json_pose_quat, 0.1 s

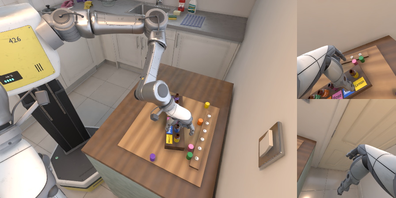R 661 -26 327, 0 0 -100, 100 0 0, 104, tips 9 -10 133, 25 112 135, 7 113 135, -11 113 131. L 657 400 110, 6 -3 -100, -75 -66 -3, 60, tips 10 2 134, 17 -101 136, 6 -47 81, -11 -44 71. Base. Camera 843 67 699, -52 44 -73, 64 77 0
{"right": {"position": [0.661, -0.026, 0.327], "rotation": [0.000, -0.707, -0.707, 0.002], "gripper": 0.104, "thumb": [0.009, -0.010, 0.133], "index": [0.025, 0.112, 0.135], "middle": [0.007, 0.113, 0.135], "ring": [-0.011, 0.113, 0.131]}, "left": {"position": [0.657, 0.400, 0.110], "rotation": [0.001, -0.910, 0.413, -0.033], "gripper": 0.060, "thumb": [0.010, 0.002, 0.134], "index": [0.017, -0.101, 0.136], "middle": [0.006, -0.047, 0.081], "ring": [-0.011, -0.044, 0.071]}, "base": [0.000, 0.000, 0.000]}

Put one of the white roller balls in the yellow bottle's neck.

{"left": {"position": [0.665, 0.402, 0.113], "rotation": [0.006, -0.921, 0.388, -0.032], "gripper": 0.046, "thumb": [0.012, -0.008, 0.133], "index": [0.017, -0.091, 0.132]}}
